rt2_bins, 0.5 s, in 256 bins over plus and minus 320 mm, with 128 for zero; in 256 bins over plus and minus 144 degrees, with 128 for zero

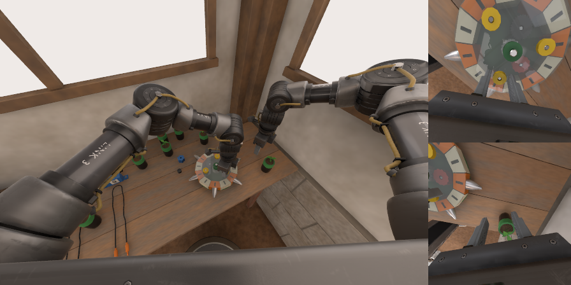R 542 -242 972, 0 0 -100, 77 -63 0, 50. L 460 -76 909, -1 0 -100, 89 -46 -1, 36. Base. Head -3 50. Camera 128 -3 1523, 64 -3 -77, -5 -100 0

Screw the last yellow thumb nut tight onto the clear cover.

0 128 128 128 128 128 128 139 128 128 128 128 128 183 171 128 128 128 128 128
